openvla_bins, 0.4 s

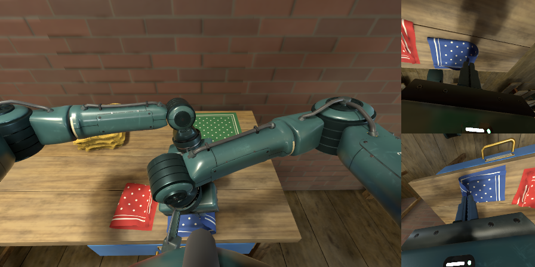R -2 190 440, 22 58 78, -98 15 16, 2. L -2 131 505, 22 84 49, 98 -18 -13, 2. Base. Head 0 42. Camera 1362, 0 -74 -67

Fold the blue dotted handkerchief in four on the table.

105 143 142 128 133 123 0 105 143 142 129 133 122 0 128 128 128 128 128
